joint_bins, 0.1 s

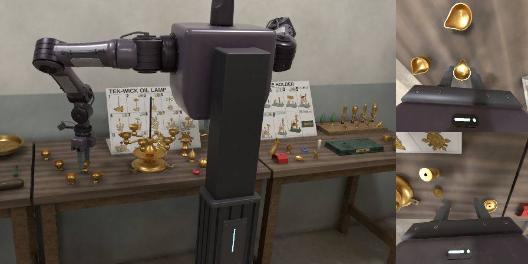R joints 102 34 -128 109 -58 1 -25, 427 -156 921, 0 0 -100, 10 -99 0, 56. L joints 82 67 -121 95 -51 -6 -7, 403 394 823, 0 0 -100, 84 -54 0, 39. Torso joints 814. Base. Camera -1132 511 1536, 87 -34 -35, -34 -94 6

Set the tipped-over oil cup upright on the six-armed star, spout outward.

128 128 128 128 128 128 128 130 135 127 132 136 117 128 126 69 128 128 128 128
